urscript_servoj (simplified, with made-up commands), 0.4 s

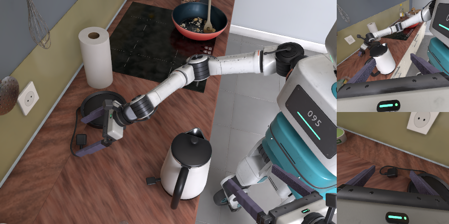R joints 63 33 -59 73 -157 64 56, 749 -311 49, 75 -22 -63, -29 -96 0, 128. L joints 41 43 -10 124 -71 84 -26, 367 82 255, 5 -89 -45, -100 -2 -7, 128. Torso joints 387. Camera 731 275 879, -29 -56 -78, -93 35 9
right: servoj([1.0924, 0.5779, -1.0338, 1.2705, -2.7378, 1.1158, 0.9838])
right: rq_move(1)
left: servoj([0.7233, 0.7440, -0.1752, 2.1728, -1.2343, 1.4663, -0.4600])
left: rq_move(0)
set_torso([0.387])

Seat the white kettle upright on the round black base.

right: servoj([1.1102, 0.7526, -0.9768, 1.5992, -2.5983, 1.2616, 0.9129])
